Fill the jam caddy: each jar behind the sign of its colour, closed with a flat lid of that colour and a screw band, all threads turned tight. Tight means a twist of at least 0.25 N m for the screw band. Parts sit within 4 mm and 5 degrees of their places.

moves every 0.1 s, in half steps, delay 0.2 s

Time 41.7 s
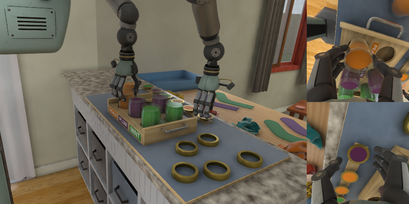C519 R559584472499600499444499417080t500450645i523547647m500548647r477547646e528476412 L479574480500600501574500568060t500541644i523469646m500463646r477472646e445465534

L498502500t500484498i500509499m500510499r500507499
L498504500t500499500i500501500m500500501r500501500
Lt500501500i500499500m500499500r500499500
hold
Lt500499500i500499500m500499500r500499500
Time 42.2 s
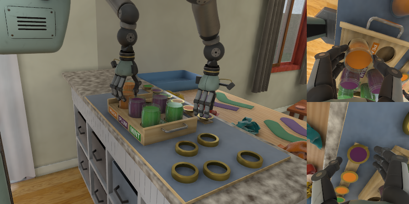C519 R559583472499600499444499417080t500450645i523547647m500548647r477547646e528476413 L479574480500600501574500568063t500543645i523468647m500462647r477472646e445465534

L496500499t500501500i500499500m500499500r500499500
L496490499t500504500i500495500m500495500r500495500
L498474500500502500500t500508500i500488500m500492500r500486500
L498452500500506500500t500511500i500485500m500490500r500480500
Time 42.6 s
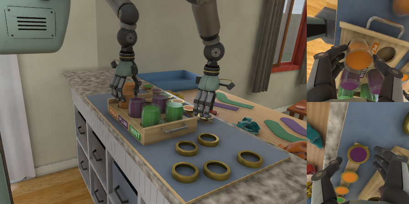C519 R559584472499600499444499417080t500450645i523547647m500548647r477547646e528476413 L479575480500600501574500568065t500544645i523467647m500460647r477470646e445466534

L497434503500514500500t500511500i500485500m500489500r500482500e483452504
L499426522500522500500i500490500r500488500e466442513
L498428545500526500500t500503500i500494500m500496500
L496450567500528500500
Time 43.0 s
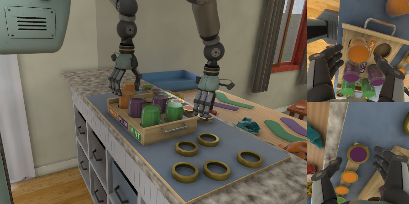C519 R559584472499600499444499417080t500450645i523547647m500548647r477547646e528476412 L479563481500600500579500562088t500555645i523450647m500449647r477450647e440455535

L496476585502528500500t500499500
L496500591500528500500
L496514591500528500500
L497520589502530500500e458506522
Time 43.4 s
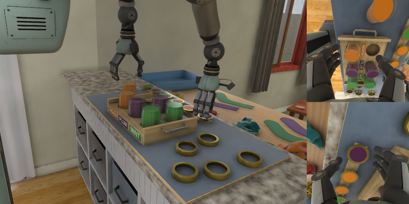C519 R559583472499600499444499417080t500450645i523547647m500548647r477547646e528476412 L478554495500600501588500547091t500556645i523447647m500447647r477447647e430451541

L497524587502530500500e466508517
L498526575500528500500e474516515
L497530561500528500500e483514511
L497526540502524498500
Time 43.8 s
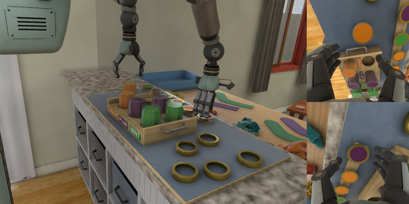C519 R559584472499600499444499417080t500450645i523547647m500548647r477547646e528476412 L477560517500600500597500524091t500555645i523447647m500447647r477447647e418454547

L498518518502518498500
L499508506
hold
L499498496500500500500
